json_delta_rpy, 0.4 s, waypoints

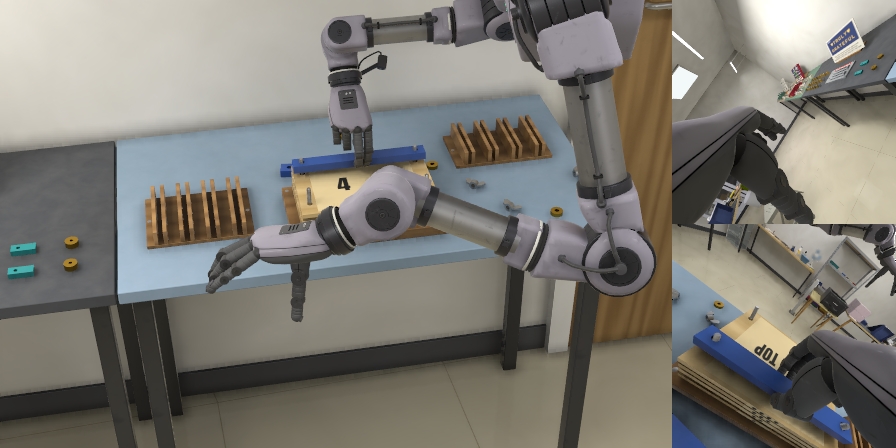R 295 -327 104, -1 2 -100, -18 98 2, 22, tips 15 30 124, 22 67 125, 5 67 125, -12 43 56, -28 40 50. L 432 342 310, 41 23 -89, -91 21 -36, 96, tips 15 12 123, 26 -105 124, 5 -106 125, -16 -106 122, -40 -102 103. Base. Camera 282 1489 1264, 3 -81 -59, -100 -1 -3

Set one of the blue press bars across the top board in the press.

{"right": {"position": {"x": 0.8, "y": -0.2, "z": -8.4}, "rotation": {"roll": -0.1, "pitch": -0.1, "yaw": 0.0}, "thumb": {"thumb_x": 0.0, "thumb_y": -1.0, "thumb_z": 0.0}, "index": {"index_x": 0.0, "index_y": 1.1, "index_z": 0.0}, "middle": {"middle_x": 0.0, "middle_y": 1.1, "middle_z": 0.0}, "ring": {"ring_x": 0.1, "ring_y": 0.1, "ring_z": 0.0}, "little": {"little_x": 0.2, "little_y": 0.1, "little_z": -0.1}}, "left": {"position": {"x": 0.0, "y": -0.1, "z": 0.0}}, "base": {"forward": 0.2, "left": 0.0, "turn_left": 0.0}}
